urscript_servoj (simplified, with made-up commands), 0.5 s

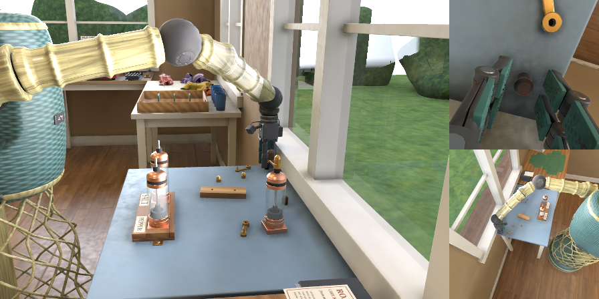R joints 104 -15 48 58 -50 -63 48, 818 289 832, 0 0 -100, -15 99 0, 37. Torso joints 613. Base. Camera 711 -1111 1310, -3 95 -30, 100 4 1
servoj([1.8236, -0.2550, 0.8440, 1.0127, -0.8728, -1.0934, 0.8435])
rq_move(170)
set_torso([0.613])
set_base([0.000, 0.000, 0.0000])

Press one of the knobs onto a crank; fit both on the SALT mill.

servoj([1.8182, -0.2557, 0.8381, 1.0138, -0.8736, -1.0853, 0.8441])
rq_move(254)
set_base([0.000, 0.000, -0.0003])
